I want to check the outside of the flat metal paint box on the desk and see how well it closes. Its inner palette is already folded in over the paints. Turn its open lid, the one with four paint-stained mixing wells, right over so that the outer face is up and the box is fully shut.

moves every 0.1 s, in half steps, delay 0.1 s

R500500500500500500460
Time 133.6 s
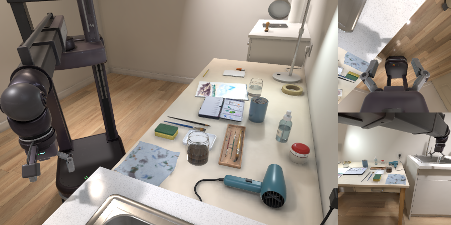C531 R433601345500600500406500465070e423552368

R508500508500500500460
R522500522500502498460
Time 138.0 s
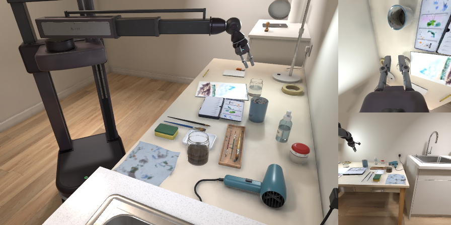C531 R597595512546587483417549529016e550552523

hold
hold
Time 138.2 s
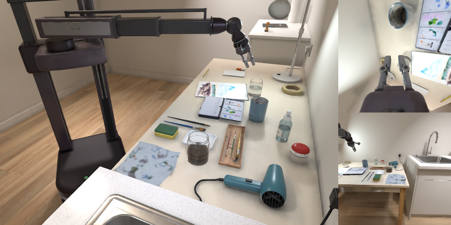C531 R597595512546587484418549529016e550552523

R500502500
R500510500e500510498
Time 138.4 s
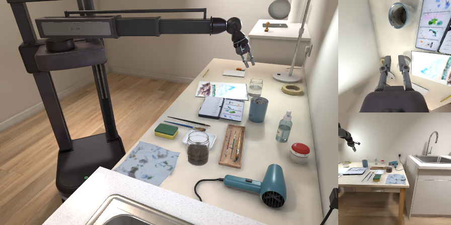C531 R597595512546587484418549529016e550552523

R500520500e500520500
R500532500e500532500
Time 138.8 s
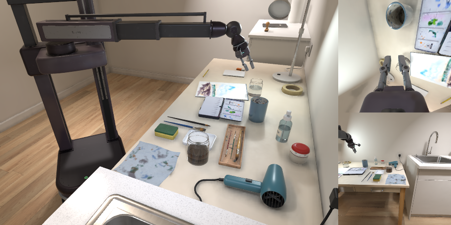C531 R597601512546587484417549529016e550559523

R500558500e507544498
R500556500e505544497
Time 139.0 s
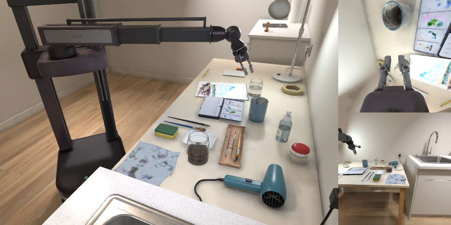C531 R597607512545588484417547529016e550564523

R500556500e502544499
R500554500e500544498
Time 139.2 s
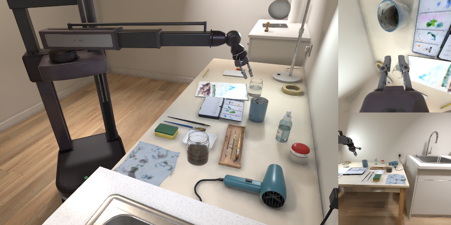C531 R597612512544588484417547529016e550569523

R500552500e500544498
R500554500e502544499
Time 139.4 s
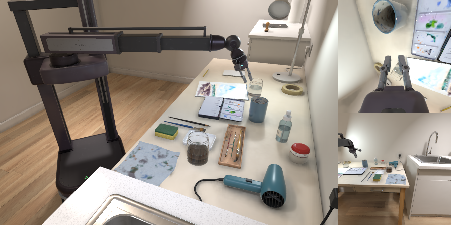C531 R597617512545588484417547529016e550574523

R500554500e502544499
R500554500e500544498
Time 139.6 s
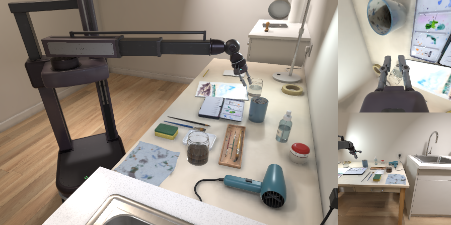C531 R597622512544588484417547529016e551579523

R500556500e502544499
R500554500e500544498
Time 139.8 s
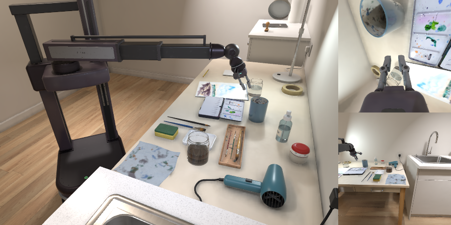C531 R597627512544588484417547529016e551584523

R500554500e500544498
R500554500e500544498
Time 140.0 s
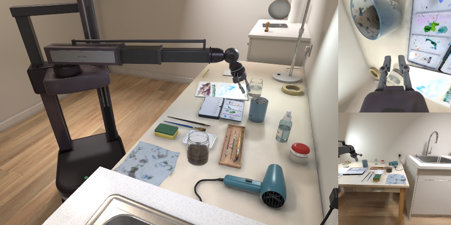C531 R597632512544588484417547529016e551589523

R500552500e500544498
R500554500e500544498
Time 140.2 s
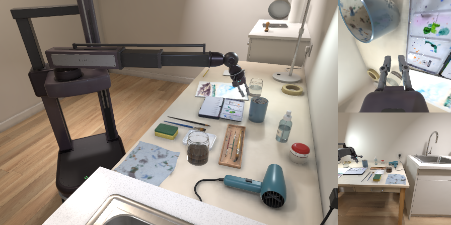C531 R597637512544588484417547529016e550594523

R500552500e500544498
R500550500e498544500
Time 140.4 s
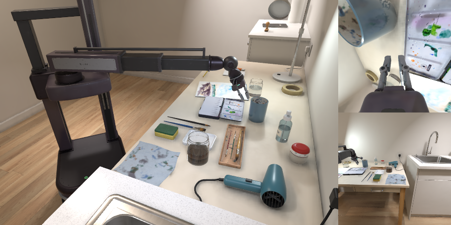C531 R597642512545588484417547529016e550599523

R500542500e496544501
R500530500e496534501
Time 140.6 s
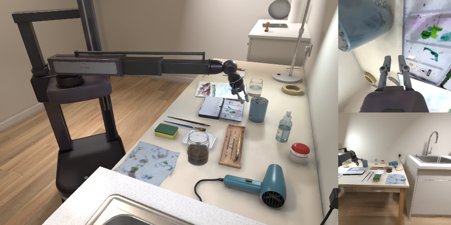C531 R597646512545588484417548529016e550604523

R500516500e498518500
hold
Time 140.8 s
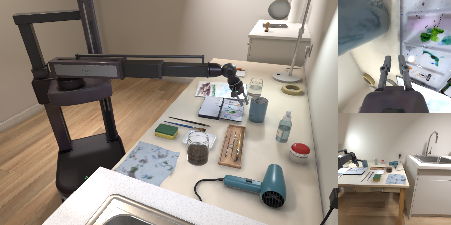C531 R597648512546587484417549529016e550606523

hold
R498504500503500505500
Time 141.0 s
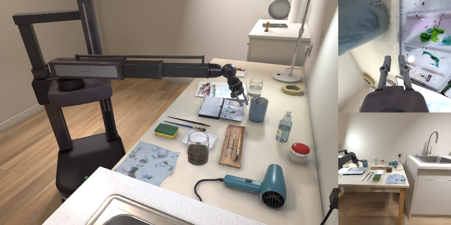C531 R597648512546587484417549529016e550606523

R498510500505500512500
R500516500507498520500
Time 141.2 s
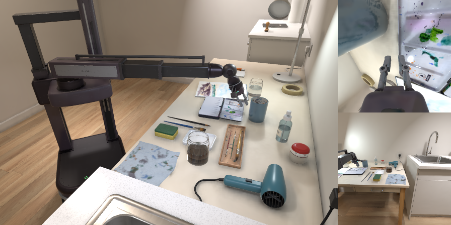C531 R597649512542589485416545530016e551606522

R500520502510498527500
R500520500511500531500
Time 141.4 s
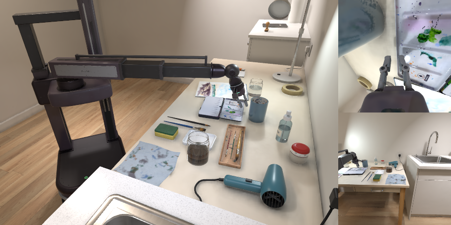C531 R597651512533594489411535530016e556606521

R502516500509500531500
R502510499507500524500
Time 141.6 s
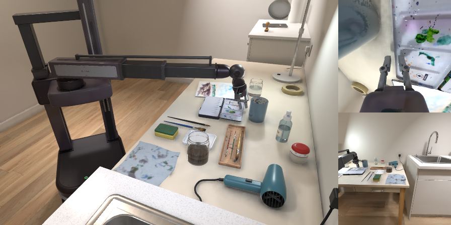C531 R597653512522597492408523531016e561606519

R500506498506500516500
hold
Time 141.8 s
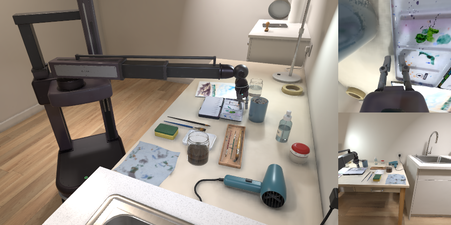C531 R597654512516599495407517532016e564606518

R500500500501500502500
hold
